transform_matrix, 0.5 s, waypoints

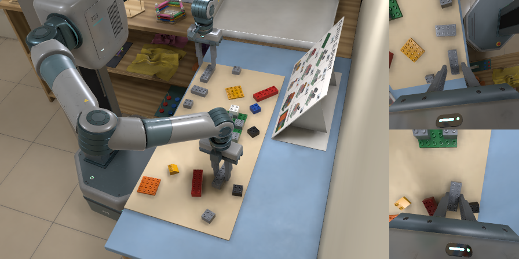R 679 -258 25, 0 0 -100, 100 -6 0, 31. L 419 193 70, 0 0 -100, -100 -3 0, 46. Camera 1011 -942 1142, -34 56 -76, 90 43 -8
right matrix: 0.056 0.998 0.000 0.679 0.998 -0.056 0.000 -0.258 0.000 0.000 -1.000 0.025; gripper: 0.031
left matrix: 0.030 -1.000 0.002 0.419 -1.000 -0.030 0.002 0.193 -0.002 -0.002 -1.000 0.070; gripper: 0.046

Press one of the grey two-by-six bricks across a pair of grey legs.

right matrix: -0.068 0.998 -0.002 0.675 0.998 0.068 0.000 -0.247 0.000 -0.002 -1.000 0.039; gripper: 0.000
left matrix: 0.030 -1.000 0.002 0.419 -1.000 -0.030 0.001 0.193 -0.001 -0.002 -1.000 0.070
